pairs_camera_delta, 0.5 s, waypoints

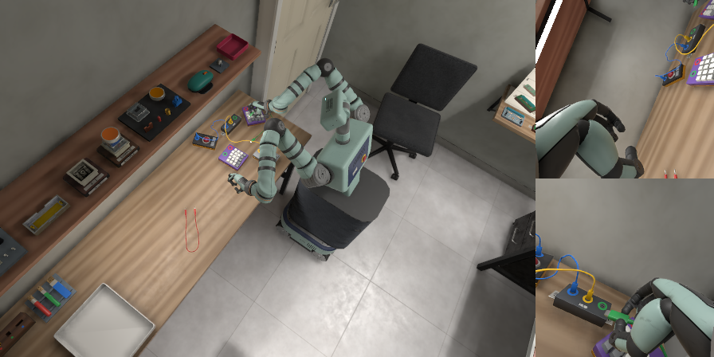R -87 -347 1770, -44 50 74, -66 -75 11, 3, tips 15 28 90, 15 49 91, 5 38 53. L -154 33 1426, -55 37 75, 58 81 3, 14, tips 14 -21 90, 14 -58 91, 5 -36 62. Base. Camera 1533, 12 -46 -88

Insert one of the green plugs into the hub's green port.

R: position x=-23 y=-22 z=-2 rotation rx=+21.2 ry=-8.7 rz=-25.8 grip=-3 thumb thumb_x=+0 thumb_y=+6 thumb_z=-2 index index_x=+1 index_y=-6 index_z=-3 middle middle_x=+0 middle_y=+0 middle_z=+0 | L: position x=+0 y=+0 z=+0 grip=-1 thumb thumb_x=+0 thumb_y=+0 thumb_z=+0 index index_x=+0 index_y=+0 index_z=+0 middle middle_x=+0 middle_y=+0 middle_z=+0 | base forward=+0 left=+0 turn_left=+0.0
